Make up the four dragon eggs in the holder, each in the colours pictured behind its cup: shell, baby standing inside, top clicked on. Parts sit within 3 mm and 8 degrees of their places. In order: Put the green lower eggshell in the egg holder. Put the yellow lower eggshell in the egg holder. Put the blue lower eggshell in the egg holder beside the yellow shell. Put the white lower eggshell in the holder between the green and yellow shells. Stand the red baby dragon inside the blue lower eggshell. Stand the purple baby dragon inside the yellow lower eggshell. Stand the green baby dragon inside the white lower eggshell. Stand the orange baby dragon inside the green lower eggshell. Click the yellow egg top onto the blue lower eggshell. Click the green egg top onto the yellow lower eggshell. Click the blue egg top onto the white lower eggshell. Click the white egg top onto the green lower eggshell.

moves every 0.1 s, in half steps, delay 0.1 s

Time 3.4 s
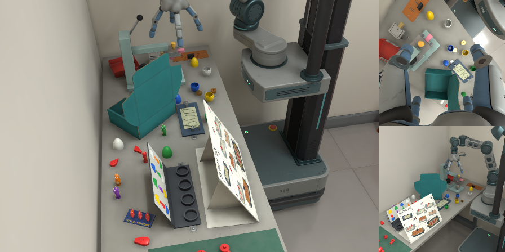C543 R478688590500600500520500402160t500407658i593500658m500593658r407500658e532632634

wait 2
Re510498503
hold
Re514502498
hold
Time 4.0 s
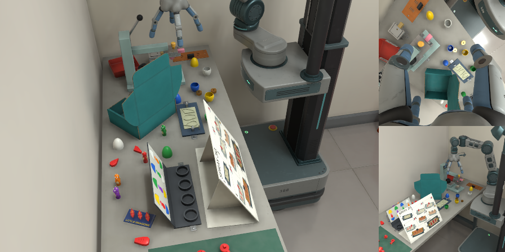C543 R478688590500600500520500402160t500407658i593500658m500593658r407500658e534632634

hold
Re509510493
Re510516487
Re506522487
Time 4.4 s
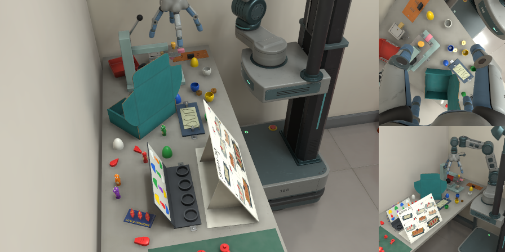C543 R478689591500600500519500402160t500407658i593500658m500593658r407500658e535633633

Re504528486
Re504532486
Re504532486
Re500536484
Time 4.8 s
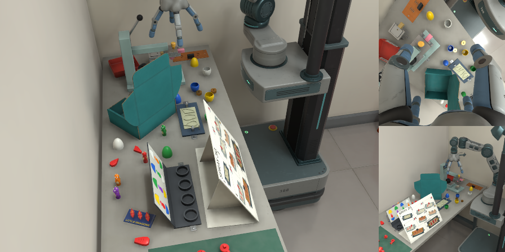C543 R478688590500600500520500402160t500407658i593500658m500593658r407500658e536640630

Re498540482
Re496542481
Re494544481
R505502495500496500500t500509500i491500500m500491500r509500500e498542482
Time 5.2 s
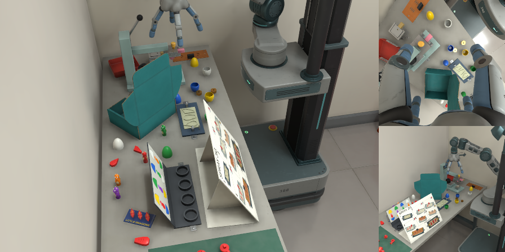C543 R478688590500600500520500402160t500407658i593500658m500593658r407500658e535648626

R520508482500488500500t500512500i488500500m500488500r512500500e512528481
R538516468500476500500t500511500i489500500m500489500r511500500e534500486
R554522454500466500500t500511499i490500499m500490499r510500499e549460498
R563526447500462500500t500511500i489500500m500489500r511500500e549438508
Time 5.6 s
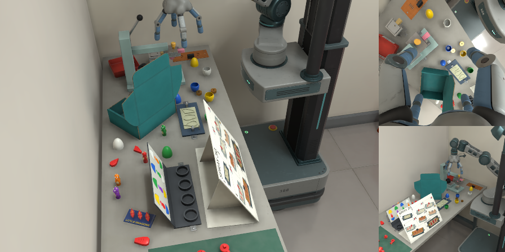C543 R483691586500600500531500405143t500419658i582500658m500582658r418500658e541648624

R563530443500462500500t500511500i489500500m500489500r511500500e537440514
R559534445500464500500t500512500i489500500m500489500r511500500e523456511
R548540449498470502500t500511500i489500500m500489500r511500500e514470502
R540544452498476504500t500511500i489500500m500489500r511500500e510480497
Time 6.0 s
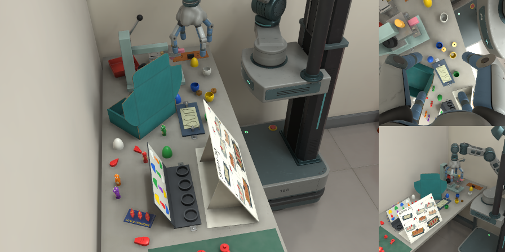C543 R496697574500600500555500417116t500434658i569500658m500569658r431500658e547639625

R532550453498480504500t500512500i489500500m500489500r511500500e501490492
R528560451498484502500t500512500i489500500m500489500r511500500e494496485
R525576445498486504500t500512500i488500500m500488500r512500500e490502479
R522590438496488503500t500512500i488500500m500488500r512500500e480508469
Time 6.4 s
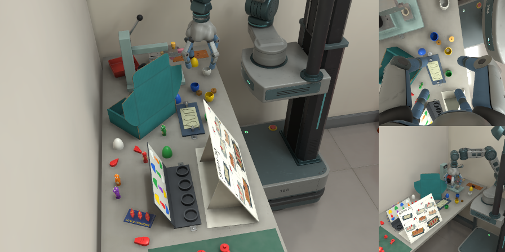C543 R502709564498600498566500425089t500448658i556500658m500556658r444500658e546638622

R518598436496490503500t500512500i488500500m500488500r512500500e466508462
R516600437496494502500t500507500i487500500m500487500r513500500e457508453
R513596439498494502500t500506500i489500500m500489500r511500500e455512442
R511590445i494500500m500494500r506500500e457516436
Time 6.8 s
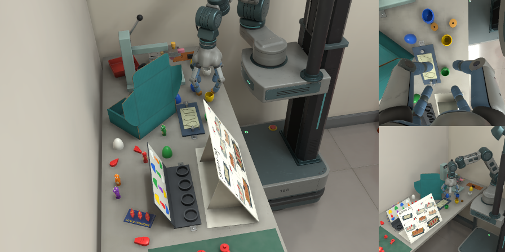C543 R506730551496600496571500430062t500461658i542500658m500542658r458500658e538640612

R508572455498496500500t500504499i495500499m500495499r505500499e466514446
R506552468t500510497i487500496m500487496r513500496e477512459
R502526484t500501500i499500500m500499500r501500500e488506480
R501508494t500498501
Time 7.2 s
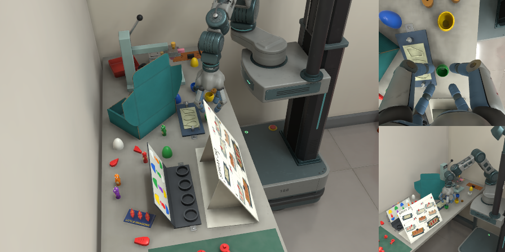C543 R508743542496600496573500432044t500468656i532500656m500532656r468500656e532643603

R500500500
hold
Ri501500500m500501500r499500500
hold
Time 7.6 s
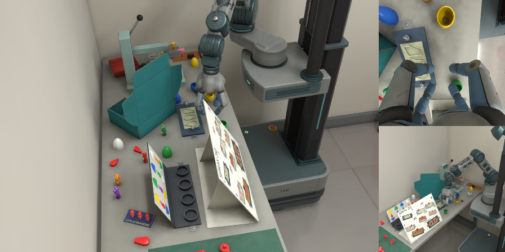C543 R508744542496600495573500432052t500464658i536500658m500536658r464500658e532642603

R500498500
R502482496502500500500
R507466491502500498500e496486500
R523462473502500496500e493486487
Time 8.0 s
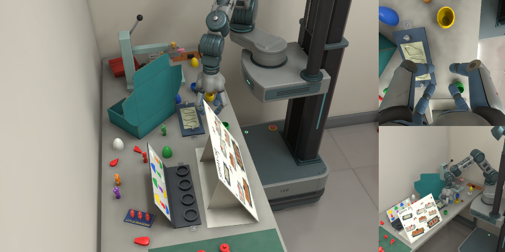C543 R508741541496600496573500432053t500464658i536500658m500536658r464500658e532641603

R538470454504500497500e497496471
R547494443504500497500e501512458
R547520447504500497500
R533536464
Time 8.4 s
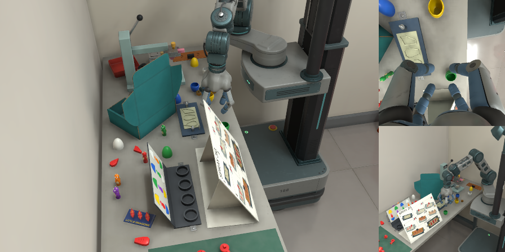C543 R516738532499600499573500432053t500464658i536500658m500536658r464500658e532643595

R516538482502500498500
R505526495
R500510498500500498500
hold
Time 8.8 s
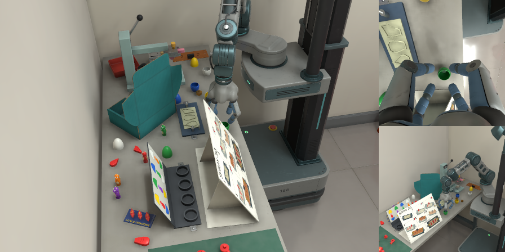C543 R519744528500600500573501432053t500464658i536500658m500536658r464500658e531645591

hold
hold
R502504496
R505510493
R507514493
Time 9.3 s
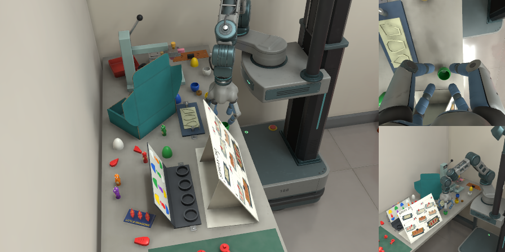C543 R520744528500600500573500432053t500464658i536500658m500536658r464500658e531646590

R505514493
R505512495
R502514496
R502524498
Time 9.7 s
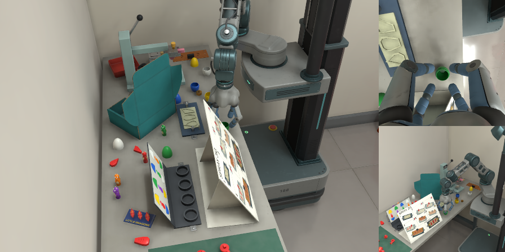C543 R521747526500600500573500432053t500464658i536500658m500536658r464500658e531647588

R500532500t500501500i499500500m500499500r501500500
R500528500t500504499i494500499m500494499r506500499
R500518502t500503500i497500500m500497500r503500500
R500508500t500503499i495500499m500495499r505500499
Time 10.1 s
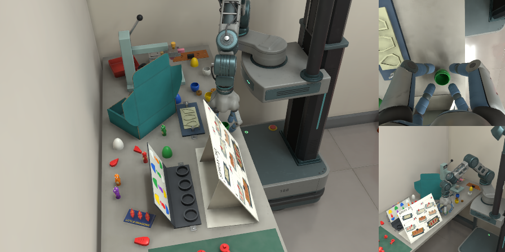C543 R521753526500600500573500432048t500467657i534500657m500534657r466500657e531649586

Rt500500501i500500501m500500501r500500501
Rt500499500i501500500m500501500r499500500
Rt500504500i496500500m500496500r504500500
Rt500505500i495500500m500495500r505500500
hold
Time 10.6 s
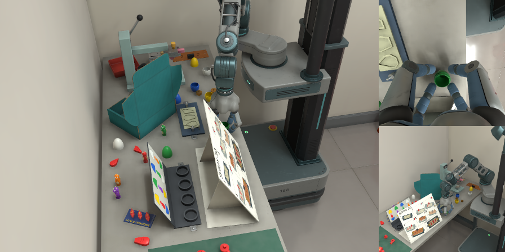C543 R521754526500600500573500432042t500469657i531500657m500531657r469500657e531649586

Rt500505500i496500500m500495500r504500500
Rt500505500i495500500m500495500r505500500
Rt500501500i495500500m500499500r505500500
Rt500502499i496500498m500496498r504500498
Rt500505497i492500496m500491496r508500496
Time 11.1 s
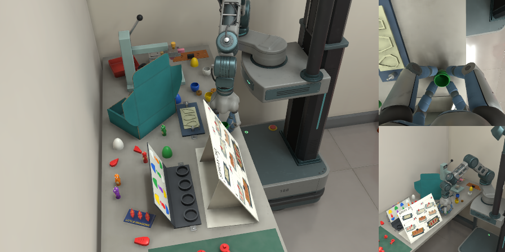C543 R521753526500600500573500432035t500473658i527500658m500527658r473500658e531649586

Rt500509496i488500494m500487494r512500494
hold
Rt500507497
hold
hold
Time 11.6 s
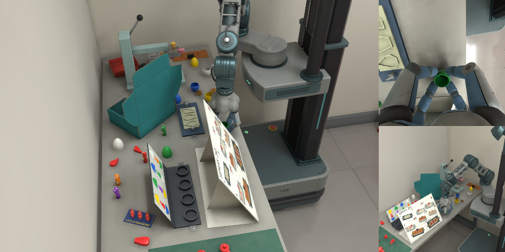C543 R521754526500600500573500432032t500474657i526500657m500526657r474500657e531649586

R500474500
R498450500
R490442501
R473450503500498500500
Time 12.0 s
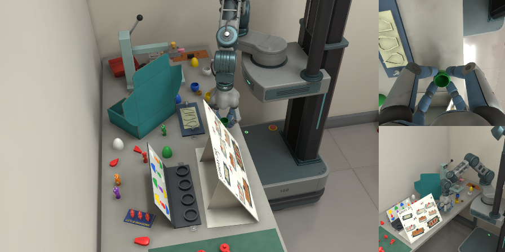C543 R520746526500600500573500432032t500474657i526500657m500526657r474500657e531646589

R447454502500496500500
R423458501500496500500e473502509
R406462495500496500500e464510500
R398466492500496500500
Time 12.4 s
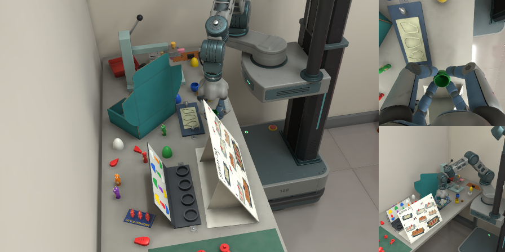C543 R506736526500600500575500434032t500474657i526500657m500526657r474500657e525646591

R400474478500496500500
R410482465500496500500
R427492451500494502500
R441496438500494502500
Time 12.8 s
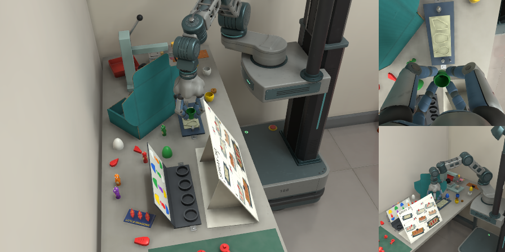C543 R487732520501600500577499436032t500474657i526500657m500526657r474500657e515650584

R459500419500494502500
R471502404
R487504394500496502500e483548405
R499502389500496502500e492550398
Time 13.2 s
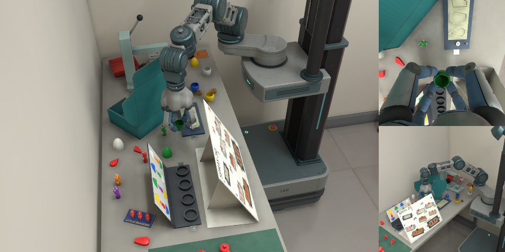C543 R480732501500600501579500439032t500474657i526500657m500526657r474500657e509658566

R507502388500496502500
R513502393498496502500
R513504411498496500500
R512502433
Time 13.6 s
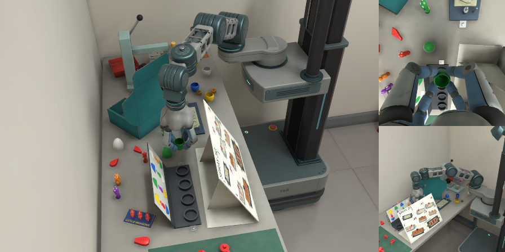C543 R482733479501600501581500442032t500474657i526500657m500526657r474500657e509667546

R507500463
R504500486
hold
hold
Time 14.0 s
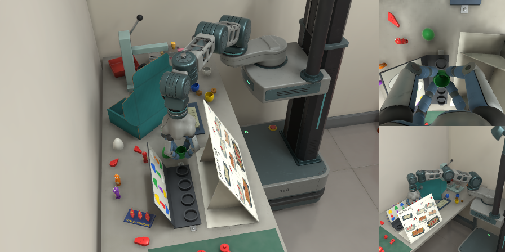C543 R483733474500600500581500442032t500474657i526500657m500526657r474500657e510669541

R500526500
R498554502
R498572502
R498572502e494532499
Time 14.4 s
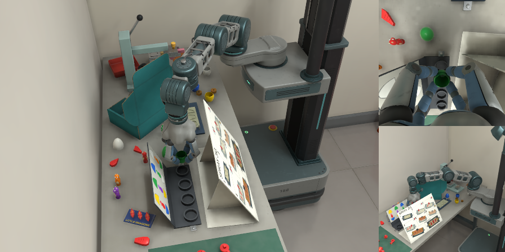C543 R482742474500600500581500442032t500474657i526500657m500526657r474500657e509672541

R500558500e496530500
R500540500
R500522500
R500512502
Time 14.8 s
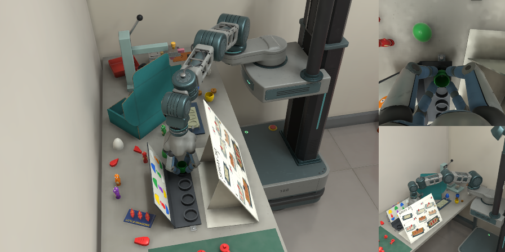C543 R483752474500600500581500442032t500474657i526500657m500526657r474500657e509677541

hold
R500502500
hold
hold
hold
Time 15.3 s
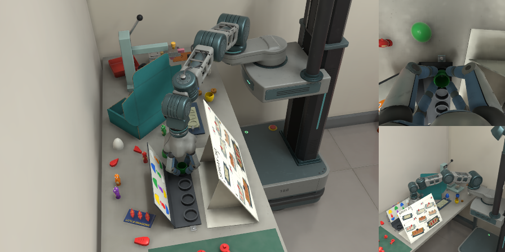C543 R482752474500600500581500442035t500473657i527500657m500527657r473500657e509677541

Rt500503499i494500498m500494498r506500498
Rt500501500i501500500m500499500r501500500
Rt500498500i502500500m500502500r498500500
Rt500496500i504500500m500504500r496500500
Rt500493500i507500500m500507500r493500500
Rt500493500m500507500r493500500
Rt500496500m500505500r495500500
Rm500502500
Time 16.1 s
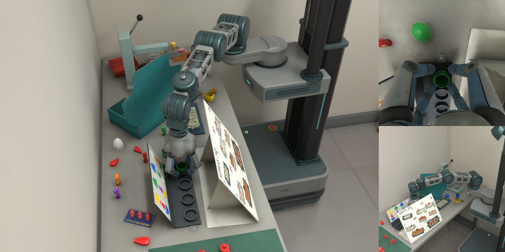C543 R482753474500600500581500442049t500466657i534500657m500534657r466500657e509677541

R500498500
R500496500
R500484500
R500462502
R498452514500502500500
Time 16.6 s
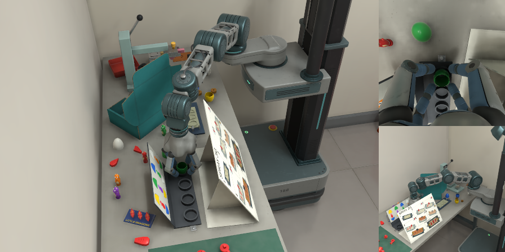C543 R482750474500600500581500442049t500466657i534500657m500534657r465500657e509675541

R496456534500506500500
R493464562500512500500t500498500i502500500m500502500r499500500
R493468588500516500500
R498470602500520500500r499500500e502452597
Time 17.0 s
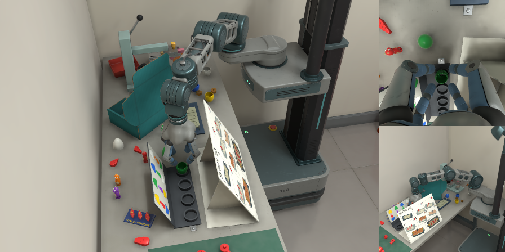C543 R482742483500600500578500437051t500465657i535500657m500535657r465500657e509666553

R503472609502522500500e510454600
R507476610502524498500
R513480610500524498500
R521486609500526498500
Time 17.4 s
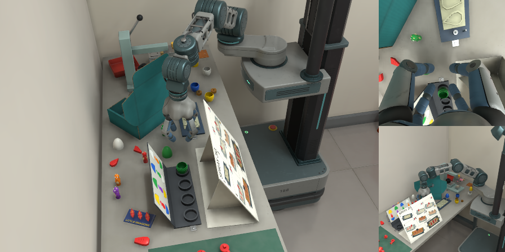C543 R482736506499600500566500425053t500464657i536500657m500536657r464500657e512656574

R531488609502526498500
R538494605502526498500
R542500602502526498500
R548504601502524498500
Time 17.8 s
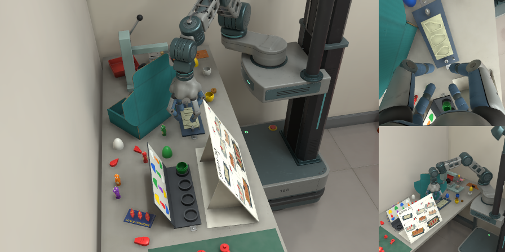C543 R489734528500600500551500414053t500464657i536500657m500536657r464500657e520646593

R551510599500522498500e547468580
R551516599500522500500e551474577
R546520600502520500500
R543526598502514498500
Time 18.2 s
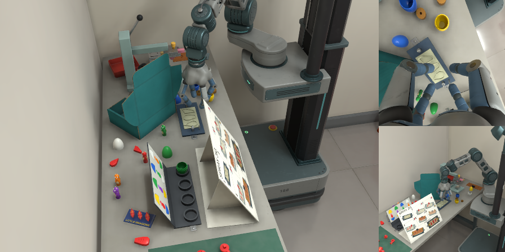C543 R500737549499600499536500407053t500464657i536500657m500536657r464500657e530639609

R539532597500510498500
R534532589500506498500
R526528572
R515520546
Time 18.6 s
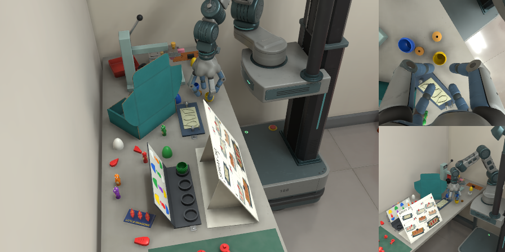C543 R507743569500600499530500405053t500464657i536500657m500536657r464500657e537636620

R506510521
hold
hold
hold
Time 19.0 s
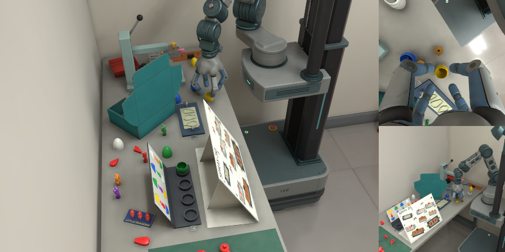C543 R509745573500600500530500405053t500464657i536500657m500536657r464500657e538635621

R500500500
R500506502
R498516504
R498526502
R498534500
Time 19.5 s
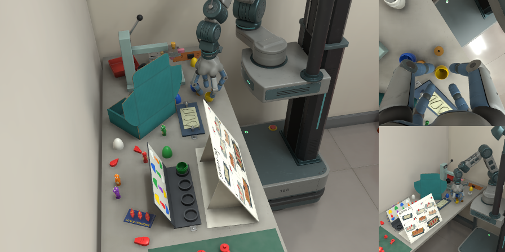C543 R508747573500600500530500405053t500464657i536500657m500536657r464500657e537636620

R500532500t500501500i498500500m500498500r502500500
R500524502t500504499i493500498m500493498r507500498
R500514500t500501500i498500500m500498500r502500500
Rt500503499i494500498m500494498r506500498
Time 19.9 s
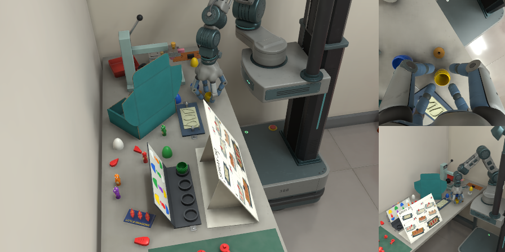C543 R508753573500600500530500405048t500466657i533500657m500533657r468500657e535638617

R500500500t500500501i499500500m500500501r500500501
Rt500503500i495500499m500495499r505500499
Rt500503501i498500501m500498501r502500501
Rt500504500m500497501r503500501
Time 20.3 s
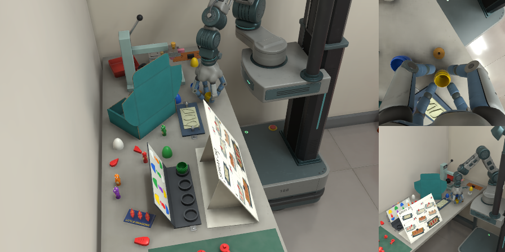C543 R508754573500600500530500405043t500468657i530500656m500530656r471500657e535638617

Rt500504500i498500501m500497501r503500501
Rt500505500i497500501m500496501r504500501
Rt500504500i496500500m500495500r505500500
Rt500502500i501500500m500500499r500500499
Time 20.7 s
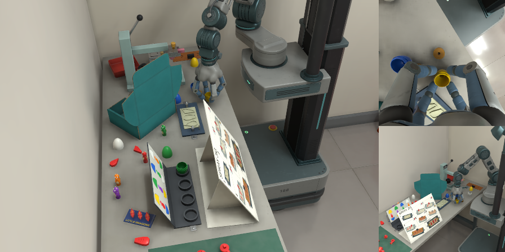C543 R508754573500600500530500405036t500473657i528500658m500527658r473500658e535638617

Rt500502499i495500498m500495498r505500498
Rt500505498i490500496m500490496r510500496
Rt500507496i487500494m500486494r514500494
Rt500507497i488500495m500487495
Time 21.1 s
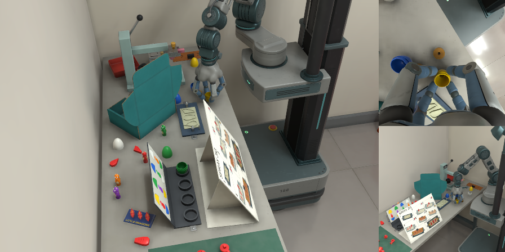C543 R508754573500600500530500405033t500473657i527500657m500526657r474500657e535638617

Rr512500495
Rm500488495
hold
hold
R500474500
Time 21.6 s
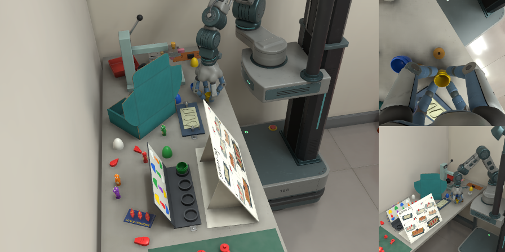C543 R508754573500600500530500405033t500474657i526500657m500526657r475500657e535638617

R500446498
R501420490500498500500
R502406482500492500500
R503398476502488500500
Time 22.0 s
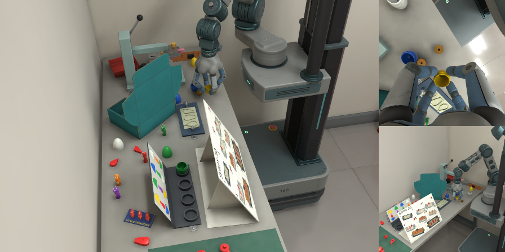C543 R509739571500600500532500405033t500474657i526500657m500526657r475500657e539633624

R503396476502486500500
R503396474500484500500
R503396474500482498500
R503398474502480498500
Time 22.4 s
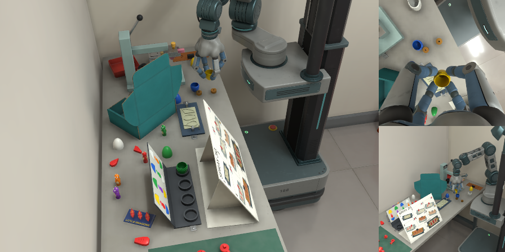C543 R509717566500600500543500409033t500474657i526500657m500526657r475500657e540630628

R501402474502482500500
R503418478500486500500
R502438484500488500500
R501466490
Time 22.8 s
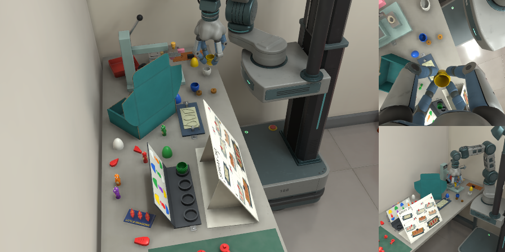C543 R510699562500600500552500415033t500474657i526500657m500526657r475500657e539629628

hold
hold
R500500500
hold
B497500500
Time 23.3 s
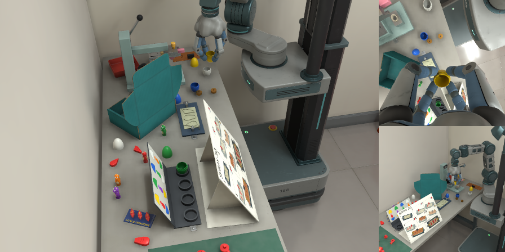C543 R510698562500600500553500415033t500474657i526500657m500526657r475500657e539629628

B490500502
B479500504
B468500507
B458500509
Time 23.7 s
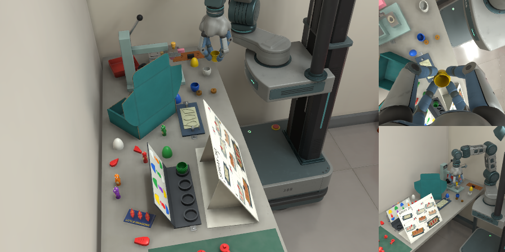C543 R518698562500600500554500416033t500474657i526500657m500526657r475500657e547629629

B449499511
B442499512
B438499511
B435499511
